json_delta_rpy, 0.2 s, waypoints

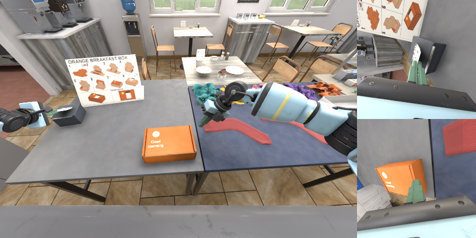R 526 -108 129, -5 50 -86, 9 -86 -50, 0. L 607 648 130, 79 18 -58, -57 -12 -81, 0. Base. Head 0 48. Camera 164 0 566, 67 0 -74, 0 -100 0

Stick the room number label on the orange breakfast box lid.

{"right": {"position": {"x": -0.5, "y": -0.3, "z": -0.5}, "rotation": {"roll": -0.3, "pitch": -0.4, "yaw": 0.0}}, "left": {"position": {"x": 5.0, "y": -10.0, "z": 36.0}, "rotation": {"roll": 0.1, "pitch": -0.2, "yaw": 0.0}}, "base": {"forward": -0.1, "left": -0.3, "turn_left": 0.0}, "head": {"pan": 0.1, "tilt": -0.1}}
